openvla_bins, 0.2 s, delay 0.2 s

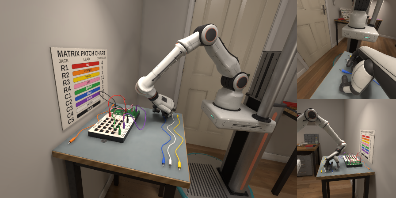R 101 96 933, -4 65 76, 99 10 -3, 23, tips 23 33 156, 24 92 157, 9 62 106, -14 57 94, -30 55 85. Base. Camera 413, 9 -94 -34

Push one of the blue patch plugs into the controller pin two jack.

128 132 129 128 128 128 20 128 129 128 128 127 128 128 128 128 128 128 128 128 128 128 128 128 128
